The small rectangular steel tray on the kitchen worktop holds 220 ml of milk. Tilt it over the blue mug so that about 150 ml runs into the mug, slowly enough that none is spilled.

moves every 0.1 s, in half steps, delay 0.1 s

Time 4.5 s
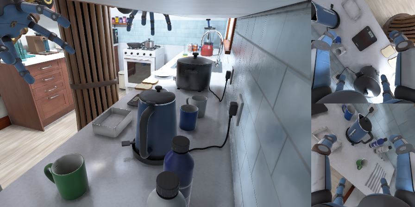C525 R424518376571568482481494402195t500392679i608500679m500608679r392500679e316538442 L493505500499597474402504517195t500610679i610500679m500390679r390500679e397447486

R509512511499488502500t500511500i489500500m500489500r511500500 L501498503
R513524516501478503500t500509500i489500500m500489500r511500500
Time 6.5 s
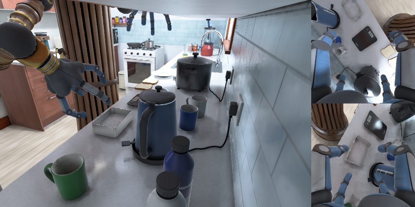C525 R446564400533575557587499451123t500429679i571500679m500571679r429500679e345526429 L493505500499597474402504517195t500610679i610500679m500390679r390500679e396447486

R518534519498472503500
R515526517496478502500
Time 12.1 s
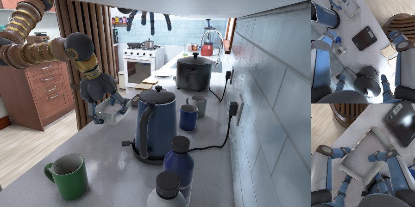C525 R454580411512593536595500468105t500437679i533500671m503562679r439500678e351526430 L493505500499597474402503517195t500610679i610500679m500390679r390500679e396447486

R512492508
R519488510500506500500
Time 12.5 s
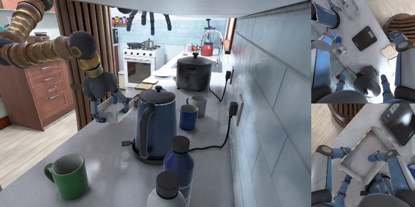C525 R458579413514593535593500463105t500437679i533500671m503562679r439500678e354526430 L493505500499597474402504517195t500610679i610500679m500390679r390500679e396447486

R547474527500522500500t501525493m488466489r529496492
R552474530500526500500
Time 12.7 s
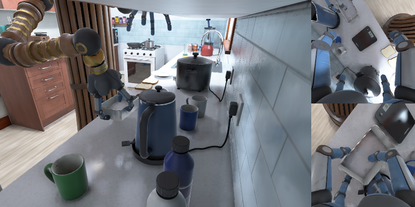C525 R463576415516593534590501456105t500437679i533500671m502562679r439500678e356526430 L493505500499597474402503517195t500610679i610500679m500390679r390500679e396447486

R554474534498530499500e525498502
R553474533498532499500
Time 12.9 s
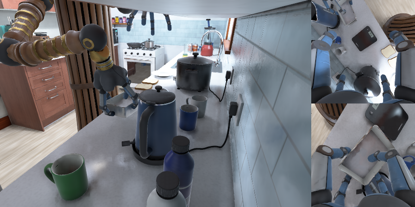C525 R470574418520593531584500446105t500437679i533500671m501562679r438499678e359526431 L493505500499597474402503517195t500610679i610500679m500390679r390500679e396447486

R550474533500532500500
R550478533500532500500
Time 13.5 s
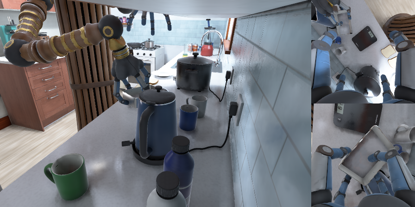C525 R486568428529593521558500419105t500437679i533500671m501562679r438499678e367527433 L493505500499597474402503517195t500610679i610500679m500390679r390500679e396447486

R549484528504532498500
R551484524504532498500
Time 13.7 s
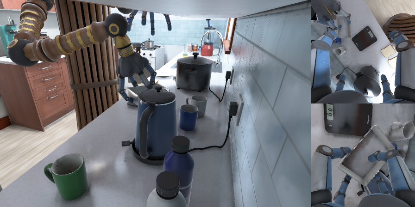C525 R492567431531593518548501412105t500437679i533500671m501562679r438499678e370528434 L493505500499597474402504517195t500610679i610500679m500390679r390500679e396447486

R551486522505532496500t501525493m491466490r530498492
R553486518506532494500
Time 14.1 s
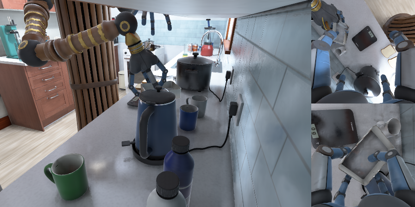C525 R504564434537592515525506403105t500437679i533500671m501562679r438499678e378528437 L493505500499597474402503517195t500610679i610500679m500390679r390500679e396447486

R557488509508530491500e531498511
R560488507509530489500e533500515
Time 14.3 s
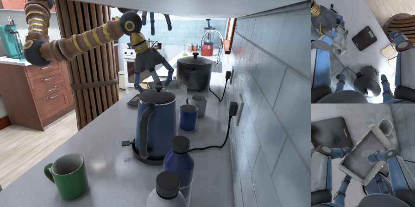C525 R510563435541590514514509401105t500437679i533500671m501562679r438499678e382528438 L493505500499597474402504517195t500610679i610500679m500390679r390500679e396447486

R566488505511528488500e537502517
R572488500510526485500e538500518
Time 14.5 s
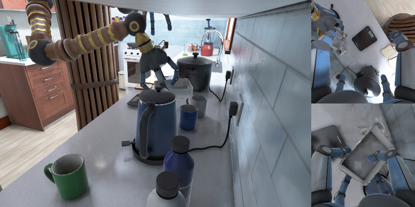C525 R518562435546588513503513401105t500437679i533500671m501562679r438499678e386528440 L493505500499597474402504517195t500610679i610500679m500390679r390500679e396447486

R575490495512522482500e541498518
R576492490511516483500
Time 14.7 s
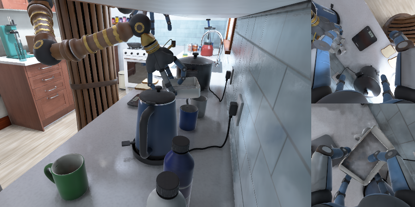C525 R527562435552585513495518402105t500437679i533500671m501562679r438499678e391528442 L493505500499596474402504517195t500610679i610500679m500390679r390500679e396447486

R573494488510510485500
R567496487506504487500
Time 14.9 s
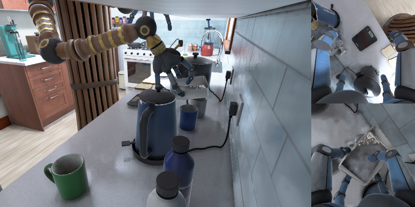C525 R535561433556582515492523403105t500437679i533500671m501562679r438499678e396526444 L493505500499596474402504517195t500610679i610500679m500390679r390500679e396447486

R558498488501502491500
R547500490499500494500
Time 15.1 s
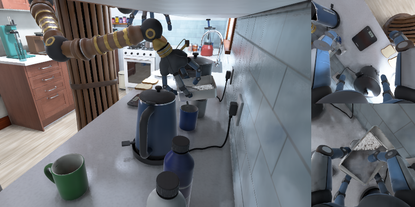C525 R542562432558580515492525403105t500437679i533500671m501562679r438499678e401523446 L493505500499596474402503517195t500610679i610500679m500390679r390500679e396447486

R536502493t501525493r530499493
R525502495
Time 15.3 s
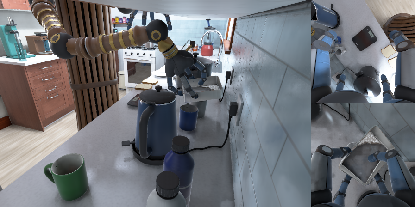C525 R547563431558580516492525403105t500437679i533500671m501562679r438499678e406521448 L493505500499596474402503517195t500610679i610500679m500390679r390500679e396447486

R515500496
R507500500
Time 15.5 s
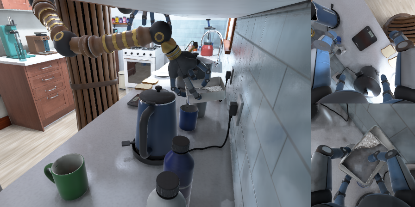C525 R549563430559579516493524403105t500438679i533500671m501562679r438499678e408519448 L493505501499596474402503517195t500610679i610500679m500390679r390500679e396447486

Rt501525493i499500500
R497498501499502497500t501525493
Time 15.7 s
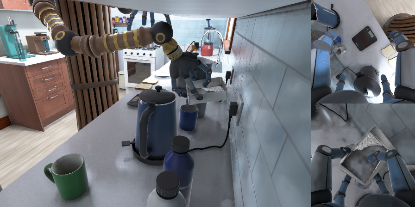C525 R549563430559579515493524403105t500438679i533500671m500562679r438499679e408519449 L493505501499596474402503517195t500610679i610500679m500390679r390500679e396447486

R497498501t501525493
Rt501525493
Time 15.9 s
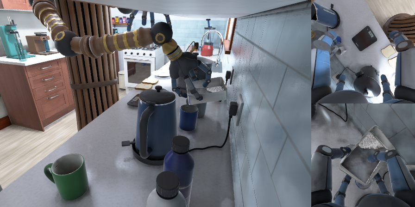C525 R549564430559579515492524403105t500438679i532500671m500562679r438499679e408520449 L493505501499596474402503517195t500610679i610500679m500390679r390500679e396447486

Rt501525493
Rt501525493
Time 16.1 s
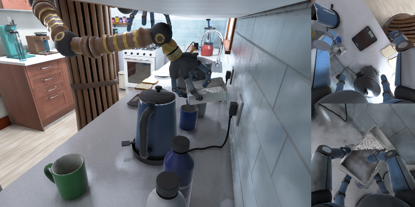C525 R549564430560579515492524403105t500438679i532500671m500562679r438499679e408520449 L493505500499596474402503517195t500610679i610500679m500390679r390500679e396447486

Rt501525493
Rt501525493r530500493
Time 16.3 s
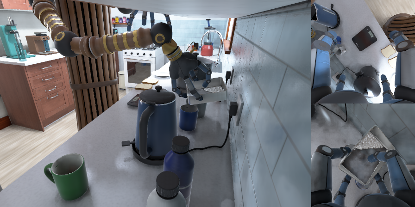C525 R549564430560579515492524403105t500438679i532500671m500562679r438499679e408520449 L493505500499596474402503517195t500610679i610500679m500390679r390500679e396447486

R494494501t501525493
Rt501525493
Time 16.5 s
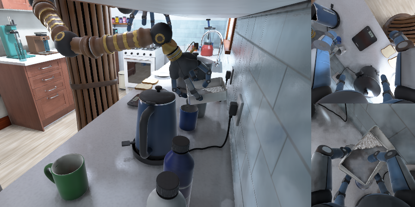C525 R549564430560579515492524403105t500438678i532500671m500563679r438499679e407520449 L493505501499596474402503517195t500610679i610500679m500390679r390500679e396447486

R494496501t501525493
Rt501525493
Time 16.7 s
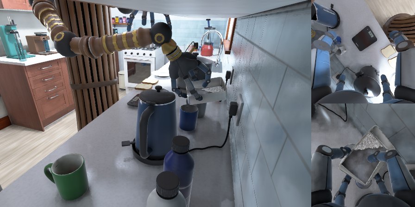C525 R549564430560579515492524403105t500438678i532500671m500563679r438499679e407520449 L493505500499596474402503517195t500610679i610500679m500390679r390500679e396447486

Rt501525493
Rt501525493
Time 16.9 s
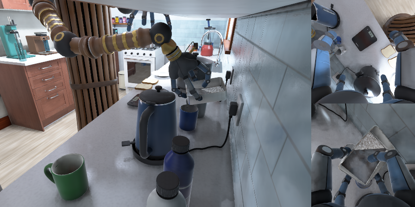C525 R549564430560579515492524403105t500438678i532500671m500563679r438499679e407521449 L493505500499596474402503517195t500610679i610500679m500390679r390500679e396447486

Rt501525493
Rt501525493
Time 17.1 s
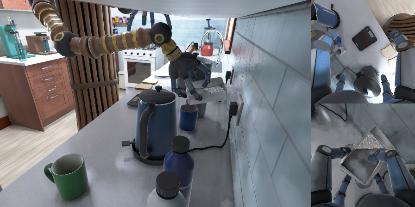C525 R549564430560579515492524403105t500438678i532500671m500563679r438499679e407520449 L493505500499596474402503517195t500610679i610500679m500390679r390500679e396447486

Rt501525493
Rt501525493
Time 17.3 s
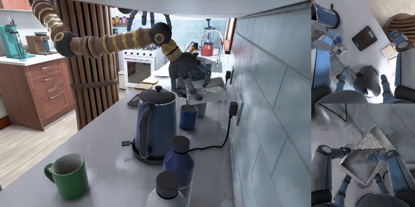C525 R549564430560579515492524403105t500438678i532500671m500563679r438499679e407520449 L493505500499596474402503517195t500610679i610500679m500390679r390500679e396447486

Rt501525493
Rt501525493
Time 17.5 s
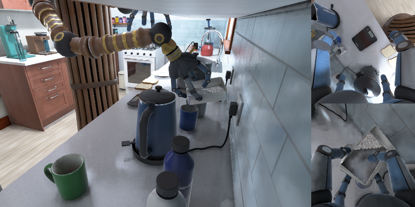C525 R549564430560579515492524403105t500438678i532500671m500563679r438499679e407520449 L493505500499596474402503517195t500610679i610500679m500390679r390500679e396447486

Rt501525493
Rt501525493
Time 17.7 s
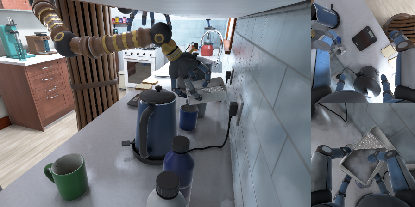C525 R549564430560579515492524403105t500438678i532500671m500563679r438499679e407520449 L493505500499596474402503517195t500610679i610500679m500390679r390500679e396447486

Rt501525493
Rt501525493
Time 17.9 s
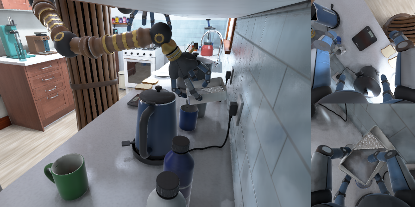C525 R549564430560579515492524403105t500438678i532500671m500563679r438499679e407520449 L493505500499596474402503517195t500610679i610500679m500390679r390500679e396447486

R499494502501498498500t501525493
R501492503502498497500t501525493
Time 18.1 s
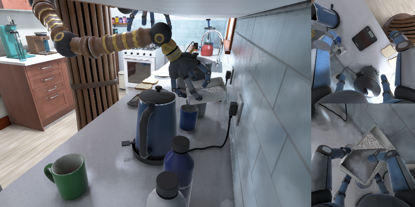C525 R549563430560579516493525403105t500438678i532500671m500563679r438499679e407520449 L493505500499596474402503517195t500610679i610500679m500390679r390500679e396447486

R503492502502500494500t501525493
R502494501504500493500t501525493
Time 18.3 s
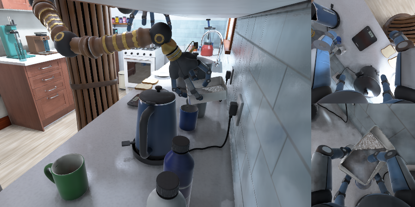C525 R550563430561577516493526404105t500438678i532500671m500563679r438499679e407521449 L493505500499596474402503517195t500610679i610500679m500390679r390500679e396447486

R500492500504500493500t501525493
R497492501504500493500t501525493
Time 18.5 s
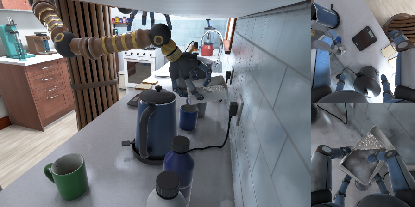C525 R550562430563576518494528404105t500438678i532500671m500563679r438499679e407521449 L493505501499596474402503517195t500610679i610500679m500390679r390500679e396447486

R497492501504500493500t501525493
R496494499504502493500t501525493r529500493
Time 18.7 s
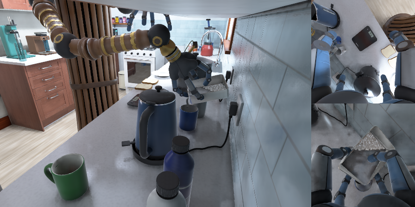C525 R550562430564574519494530405105t500438678i532500671m500563679r438499679e406522449 L493505500499596474402503517195t500610679i610500679m500390679r390500679e396447486

R496494502504502493500t501525493
R496494502504502493500t501524493
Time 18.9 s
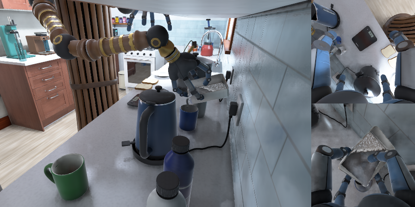C525 R550562430566572520494531405105t500438678i532500671m500563679r438499679e405524449 L493505500499596474402503517195t500610679i610500679m500390679r390500679e396447486

R497492501503502495500t501524493
R497494501503502495500t501524493
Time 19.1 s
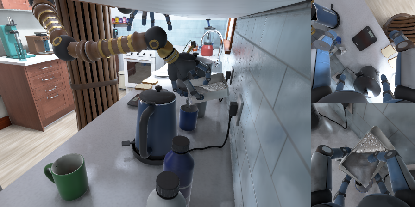C525 R550561429568571520494533406105t500438678i532500671m500563679r438499679e404525449 L493505500499596474402503517195t500610679i610500679m500390679r390500679e396447486

Rt501524494e498498496
R497498501502502497500t501524494
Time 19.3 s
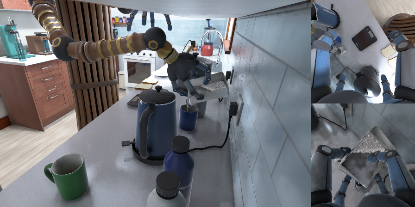C525 R550561429569570521494534406105t500438678i532500671m500563679r438499679e403525449 L493505501499596474402503517195t500610679i610500679m500390679r390500679e396447486

R497494498501502496500t501524494
R497496501502500497500t501524493m492465489
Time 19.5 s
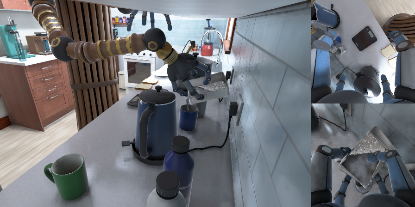C525 R550561429570569521494535406105t500438678i532500671m500563679r438499679e403526448 L493505500499596474402503517195t500610679i610500679m500390679r390500679e396447486

R498496503502500497500t501524493
R498496503t501524493
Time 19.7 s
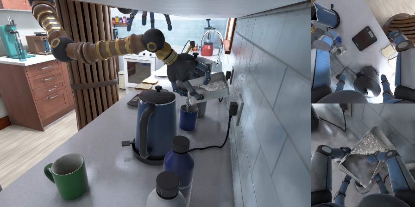C525 R550561429570568521494536407105t500438678i532500671m501563679r438499679e402526449 L493505500499596474402503517195t500610679i610500679m500390679r390500679e396447486

R497496501501502498500t501524494
Rt501524494r529500493
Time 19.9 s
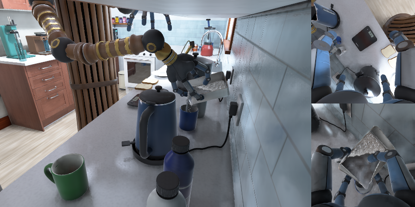C525 R550561429571567521494536407105t500438678i532500671m501563679r438500679e402526449 L493505500499596474402503517195t500610679i610500679m500390679r390500679e396447486

R496494502499502497500t501524494
R499494502501502496500t501524493
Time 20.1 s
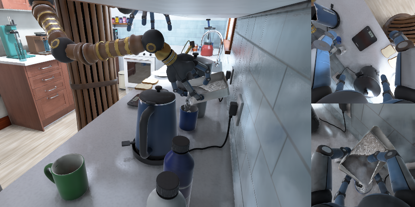C525 R550561429571567521493536407105t500438678i532500671m501563679r438500679e402527449 L493505500499596474402503517195t500610679i610500679m500390679r390500679e396447486

R499496502502502497500t501524493
Rt501524493
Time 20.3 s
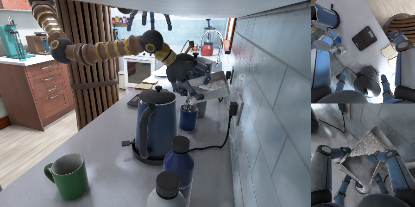C525 R550561429572566521493537407105t500438678i532500671m501563679r438500679e401528449 L493505500499596474402503517195t500610679i610500679m500390679r390500679e396447486

R496496502501502498500t501524493
Rt501524493
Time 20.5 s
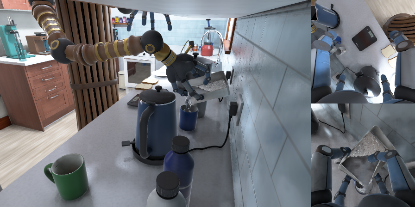C525 R550560429573565521493538408105t500438678i532500671m501563679r438500679e401528449 L493505500499596474402503517195t500610679i610500679m500390679r390500679e396447486

R497496501501502498500t501524493
R497496501502502497500t501524493
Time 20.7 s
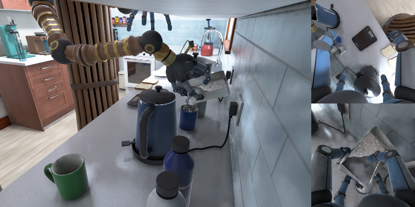C525 R550560428573565520492538408105t500438678i532500671m501563679r438500679e401528449 L493505500499596474402503517195t500610679i610500679m500390679r390500679e396447486

Rt501524493
Rt501524493
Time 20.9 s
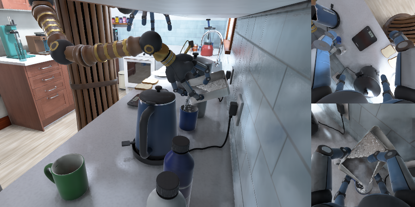C525 R550560428574564521492539408105t500438678i532500671m501563679r438500679e400529449 L493505500499596474402503517195t500610679i610500679m500390679r390500679e396447486

R499496502499502497500t501524493r529501493
R499496502501502496500t501524493
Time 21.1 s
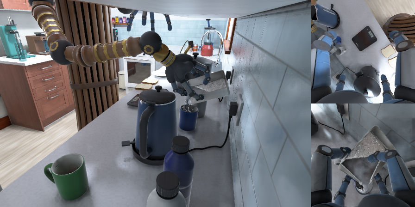C525 R550560428574564520492539408105t500438678i532500671m501563679r438500679e400529449 L493505500499596474402503517195t500610679i610500679m500390679r390500679e396447486

R497496501502502497500t501524494
R497494501502502497500t501524494r529500493
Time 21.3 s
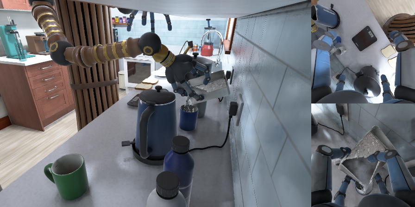C525 R550560428575563520491540409105t500438678i532500671m501563679r438500679e400530449 L493505500499596474402503517195t500610679i610500679m500390679r390500679e396447486

R497494501t501524494
R497496501501502498500t501524494
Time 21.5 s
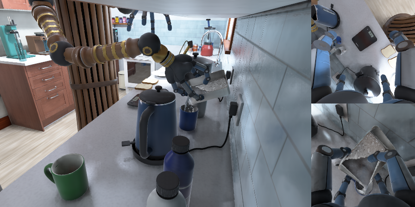C525 R550560428576562520491540409105t500438678i532500671m501563679r438500679e399531450 L493505500499596474402503517195t500610679i610500679m500390679r390500679e396447486

R497496501501504498500t501524493
R497496501501504496500t501524493
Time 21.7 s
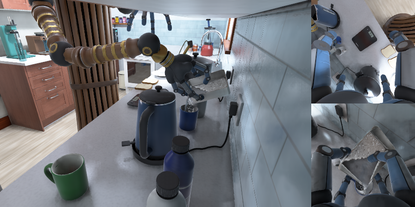C525 R550560428576562520490541409105t500438678i532500671m501563679r438500679e399531450 L493505500499596474402503517195t500610679i610500679m500390679r390500679e396447486

R497496501501502496500t501524493
R497498501502502497500t501524494
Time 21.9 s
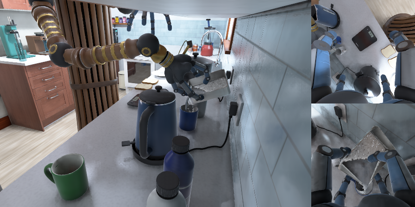C525 R550560428577560519490541409105t500438678i532500671m501563679r438500679e398532450 L493505500499596474402503517195t500610679i610500679m500390679r390500679e396447486

R497496501502502497500t501524494
R497496501502504497500t501524494
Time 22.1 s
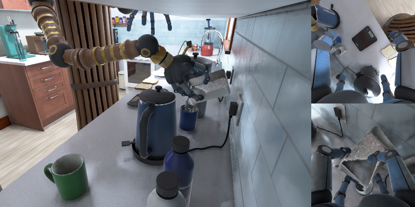C525 R550560427578559519490542410105t500438678i532500671m501563679r438500679e398533450 L493505500499596474402503517195t500610679i610500679m500390679r390500679e396447486

R497494501t501524493
R497496501501502496500t501524493
